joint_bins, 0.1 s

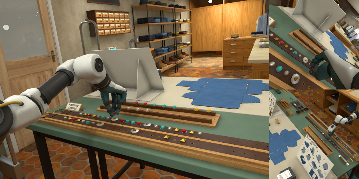R joints 0 39 110 34 -67 11, 452 -388 62, 2 -1 -100, 100 5 1, 7, tips 15 35 125, 24 58 125, 7 57 126, -10 42 58, -22 41 52. Torso joints 418. Base. Camera -109 -860 343, 81 53 -27, 52 -85 -10

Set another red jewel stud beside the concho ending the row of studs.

114 141 133 132 140 138 0 128 128 128 128 128 128 128 128 128 128 128 128 128 128 128 128 128 128 128
